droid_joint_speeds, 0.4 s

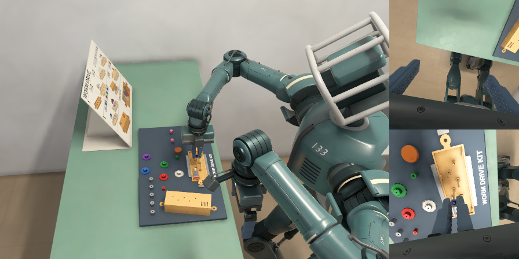R joints 86 57 -90 116 -94 88 -31, 405 -229 82, 0 0 -100, -100 -1 0, 9. L joints 131 51 -97 111 -57 103 -117, 359 208 327, 0 0 -100, 0 -100 0, 110. Torso joints 344. Base. Camera 544 720 1047, -10 -74 -66, -99 11 2

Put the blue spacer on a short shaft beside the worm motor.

[-0.02, 0.01, -0.01, 0.00, -0.02, -0.02, 0.00, 1.00, 0.00, 0.00, 0.00, 0.00, 0.00, 0.00, 0.00, 0.00, 0.000, 0.000, 0.000, 0.000]
